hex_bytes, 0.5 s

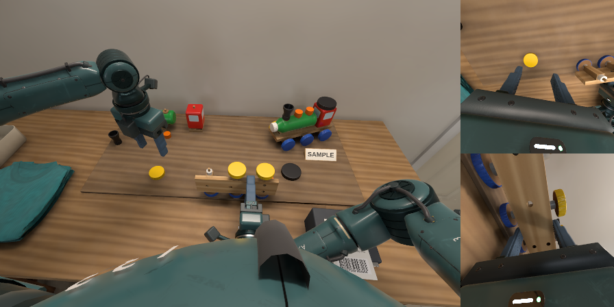R 50 468 293, 6 -1 100, 0 -100 -1, 59. L -201 398 373, 2 100 3, 90 -1 -43, 59. Base. Head 10 49. Camera 529, 0 75 66, 100 0 0

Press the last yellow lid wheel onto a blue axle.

8008008008008008008CE7C9732B158097D3800772800800800800800
